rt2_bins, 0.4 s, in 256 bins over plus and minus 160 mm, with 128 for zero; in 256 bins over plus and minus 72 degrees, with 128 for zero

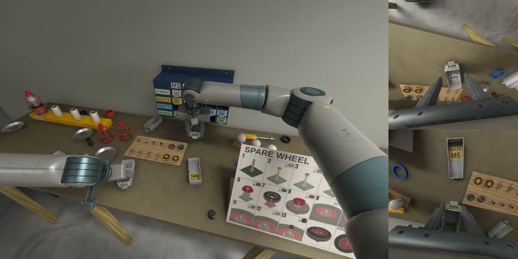R 690 -54 124, 24 -5 -97, 21 98 0, 51. L 519 262 68, 50 4 -86, -8 100 0, 68. Base. Head -5 40. Camera 141 -5 618, 76 -6 -65, -8 -100 0

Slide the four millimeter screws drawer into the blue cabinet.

0 131 125 127 128 128 128 175 128 128 101 128 128 128 120 128 128 128 128 128
